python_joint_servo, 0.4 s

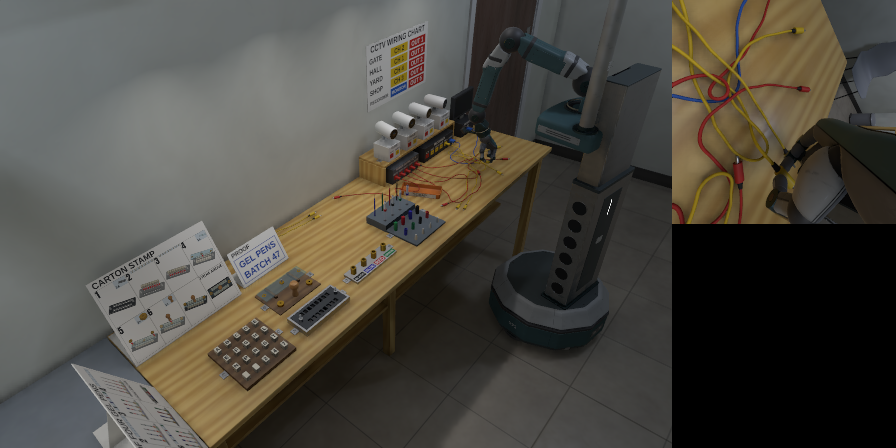R joints -25 60 109 37 115, 358 167 54, -34 44 -83, -21 -90 -39, 1, tips 18 34 106, 19 55 108, 7 45 63. Torso joints 778. Base. Camera -896 1890 1243, 67 -45 -59, -59 -80 -6
arm.servo_j([-0.442, 1.046, 1.902, 0.646, 2.010])
arm.gripper.move(0.001)
arm.move_thumb(0.018, 0.034, 0.106)
arm.move_index(0.019, 0.055, 0.108)
arm.move_middle(0.007, 0.045, 0.063)
torso.move(0.778)
base.move(0.000, 0.000, 0.000)

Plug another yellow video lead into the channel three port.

arm.servo_j([-0.361, 1.030, 1.879, 0.533, 1.335])
arm.gripper.move(0.000)
arm.move_thumb(0.018, 0.037, 0.104)
arm.move_index(0.021, 0.045, 0.102)
